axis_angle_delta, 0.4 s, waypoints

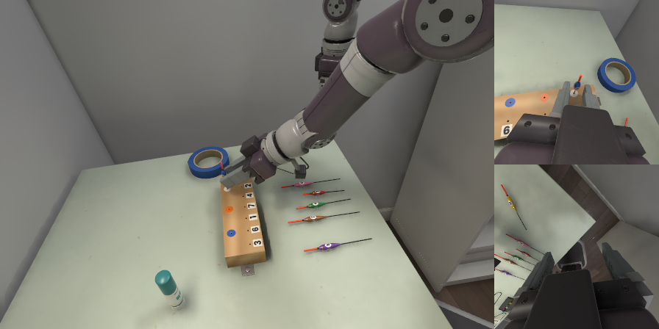R 480 -172 140, 0 0 -100, 0 -100 0, 94. L 604 129 78, 75 29 -59, 36 -93 0, 26. Camera 283 480 496, 47 -61 -64, -84 -53 -11

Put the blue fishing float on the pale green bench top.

right position: 0.0 0.0 0.0
left position: 0.1 0.0 0.0; rotation: -0.65 -0.59 -0.48 0.1; gripper: 0.8
